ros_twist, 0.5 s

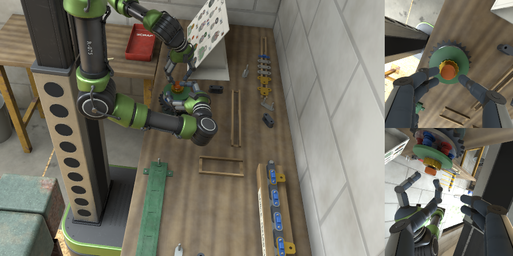R 253 35 1011, -67 70 -23, -60 -70 -39, 43, tips 0 -31 146, 12 30 146, -12 30 147. L 250 141 979, -5 -3 -100, 90 43 -5, 35, tips 0 27 145, 12 -26 146, -12 -26 146. Base. Camera 335 -988 1894, -1 69 -72, 99 9 8

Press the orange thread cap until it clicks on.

right_twist: {linear: {x: 0.000, y: 0.000, z: 0.000}, angular: {x: 0.00, y: 0.00, z: 0.00}}
right_gripper: {position: 0.044}
right_thumb: {thumb_x: 0.000, thumb_y: 0.000, thumb_z: 0.000}
right_index: {index_x: 0.000, index_y: 0.000, index_z: 0.000}
right_middle: {middle_x: 0.000, middle_y: 0.000, middle_z: 0.000}
left_twist: {linear: {x: 0.000, y: 0.000, z: 0.000}, angular: {x: 0.00, y: 0.00, z: 0.00}}
left_gripper: {position: 0.021}
left_thumb: {thumb_x: 0.000, thumb_y: -0.009, thumb_z: 0.001}
left_index: {index_x: 0.000, index_y: 0.010, index_z: 0.000}
left_middle: {middle_x: 0.000, middle_y: 0.012, middle_z: 0.000}
cmd_vel: {linear: {x: 0.000, y: 0.000}, angular: {z: 0.000}}
